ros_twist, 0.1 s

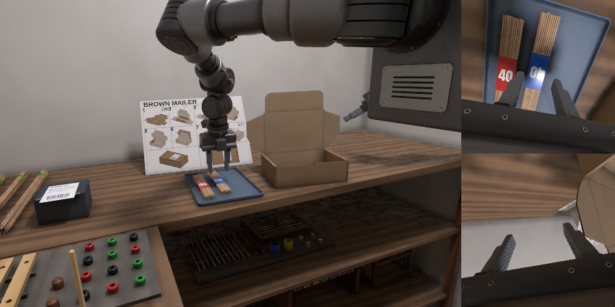R 554 -225 185, 73 37 -57, -46 89 0, 79. L 582 316 60, 12 -2 -99, -11 -99 0, 46. Base. Camera -283 647 362, 88 -39 -26, -41 -91 -4

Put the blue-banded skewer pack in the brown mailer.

right_twist: {linear: {x: 0.000, y: 0.000, z: 0.000}, angular: {x: 0.00, y: 0.00, z: 0.00}}
right_gripper: {position: 0.079}
left_twist: {linear: {x: -0.001, y: 0.002, z: -0.100}, angular: {x: 0.00, y: 0.00, z: 0.00}}
left_gripper: {position: 0.046}
cmd_vel: {linear: {x: 0.000, y: 0.000}, angular: {z: 0.00}}
